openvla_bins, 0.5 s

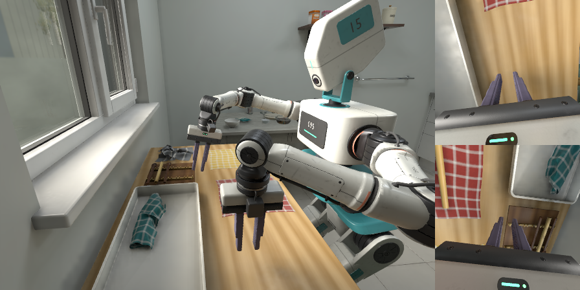R -79 90 942, -20 92 32, -98 -15 -16, 24. L 73 238 563, 0 90 44, 100 -5 8, 31. Base. Camera 485, -1 -94 -34

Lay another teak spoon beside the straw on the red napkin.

71 115 164 124 123 141 47 128 128 128 128 128 128 62 128 128 128
